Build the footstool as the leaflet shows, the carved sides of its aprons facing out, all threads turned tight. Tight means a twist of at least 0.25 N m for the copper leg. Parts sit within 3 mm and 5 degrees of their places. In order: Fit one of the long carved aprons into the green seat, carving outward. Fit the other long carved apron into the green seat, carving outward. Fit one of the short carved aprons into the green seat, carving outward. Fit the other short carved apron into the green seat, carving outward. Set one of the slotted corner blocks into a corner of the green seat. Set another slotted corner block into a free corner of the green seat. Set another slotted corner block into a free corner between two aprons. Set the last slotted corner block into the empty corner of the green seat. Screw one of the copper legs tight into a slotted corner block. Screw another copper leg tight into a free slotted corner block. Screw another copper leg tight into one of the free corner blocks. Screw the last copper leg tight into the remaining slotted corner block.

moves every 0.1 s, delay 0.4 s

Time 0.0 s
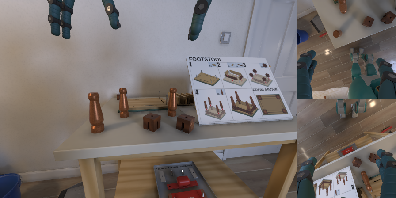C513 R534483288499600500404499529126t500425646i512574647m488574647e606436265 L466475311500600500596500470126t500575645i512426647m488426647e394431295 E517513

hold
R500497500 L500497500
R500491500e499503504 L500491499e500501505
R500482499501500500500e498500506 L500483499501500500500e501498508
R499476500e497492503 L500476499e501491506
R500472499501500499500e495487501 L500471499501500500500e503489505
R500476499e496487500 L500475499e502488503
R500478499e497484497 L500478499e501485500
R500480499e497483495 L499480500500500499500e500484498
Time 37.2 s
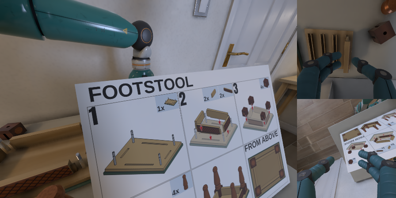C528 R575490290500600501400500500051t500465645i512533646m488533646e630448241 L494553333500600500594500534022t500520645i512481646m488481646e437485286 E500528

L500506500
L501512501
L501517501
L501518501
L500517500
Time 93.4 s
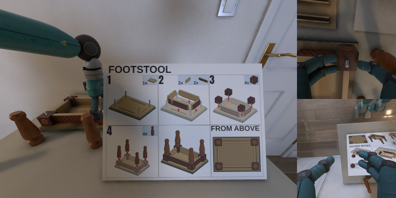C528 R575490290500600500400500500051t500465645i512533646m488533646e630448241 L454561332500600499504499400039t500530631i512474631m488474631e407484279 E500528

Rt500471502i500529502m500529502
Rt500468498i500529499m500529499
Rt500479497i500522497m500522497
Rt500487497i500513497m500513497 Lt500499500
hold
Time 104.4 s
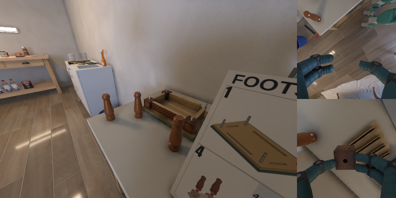C528 R604547315500600500401500484036t500470631i512524631m488524631e632469245 L425491290499600500504500400048t500533630i512468631m488468630e371447240 E500528

R456499539500483500500t500523486i500483492m500483492
R456501538501483500500
R458501537501484500500
R463502533501485500500
R473505524501489500500
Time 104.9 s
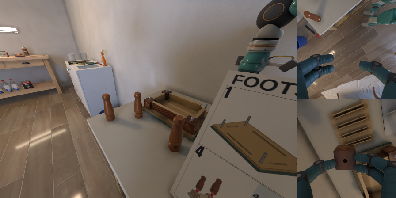C528 R580542335500600500412499453036t500470632i512524631m488524631e615474266 L425492290499600500504500400048t500533630i512468631m488468630e371447240 E500528

R485506514501493500500
R494504506500496500500
R499501502
hold
R500500500501500500500
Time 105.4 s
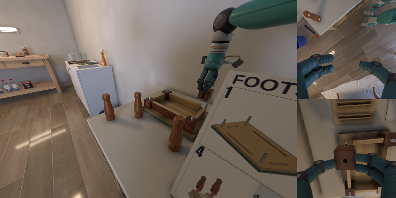C528 R561544351499600500427499432036t500471631i512524631m488524631e591478281 L425492290499600500504500400048t500533630i512468631m488468630e371447240 E500528

hold
hold
R503501496500501499500
R507503491501501498500
R510505487502501498500
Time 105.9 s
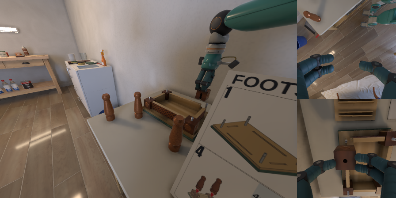C528 R560544352500600500429500430036t500471631i512524631m488524631e588478283 L425492290500600500504500400048t500533630i512468631m488468630e371447240 E500528

R510506486502500498500
R507507490
R503507496
R501506500e500499501
R500506501
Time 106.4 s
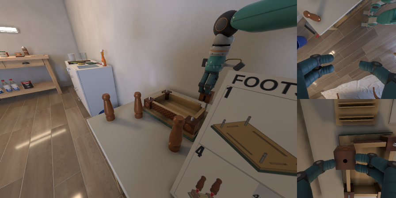C528 R563546348502600503428503431036t500471631i512524631m488524631e594479280 L425492290500600500504500400048t500533630i512468631m488468630e371447240 E500528

hold
hold
hold
hold
R500504499t500523485m500483493
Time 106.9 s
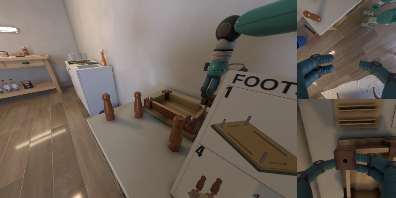C528 R565549347503600503428504431036t500471631i512524631m488524631e597479279 L425491290500600500504500400048t500533630i512468631m488468630e371447240 E500528

R500508498
R500510498
R500510499
R500507499
hold
hold
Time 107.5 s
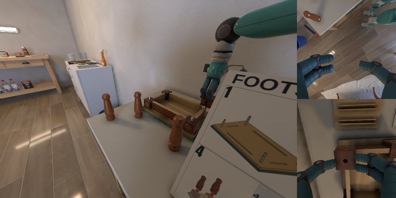C528 R564551346503600503428504431036t500471631i512524632m488524632e597480279 L425491290500600500504500400048t500533630i512468631m488468630e371447240 E500528

hold
R501501499
R501498499
hold
hold
hold
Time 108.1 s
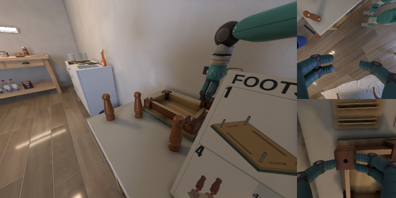C528 R564552347503600503428504431036t500471630i512524632m488525632e597481279 L425492290500600500504500400048t500533630i512468631m488468630e371447241 E500528

hold
hold
R500502499
R500504499
R500505499
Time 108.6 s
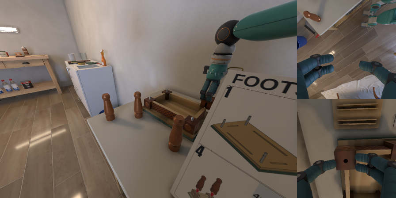C528 R564552346503600503428504431036t500471630i512525632m488525632e597481278 L425491290500600500504500400048t500533630i512468631m488468630e371447240 E500528

hold
Rt500522487i500481491m500481491
hold
hold
R500501499
